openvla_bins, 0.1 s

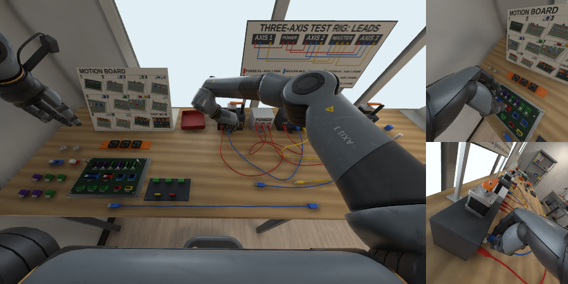R 77 -69 703, 6 52 85, 100 -3 -5, 7, tips 16 35 124, 25 58 124, 6 58 126, -14 43 56. L -398 -62 401, 25 62 75, 88 18 -44, 20, tips 16 -28 124, 25 -65 124, 6 -65 124, -13 -41 66. Base. Camera 558, 0 -62 -78

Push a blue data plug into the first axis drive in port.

128 128 130 128 128 128 0 128 128 128 128 128 128 128 128 128 128 128 128 128 128 128 128 128 128 52 128 128 128 128 128 128 128 128 128 128 128 128 128 128 128
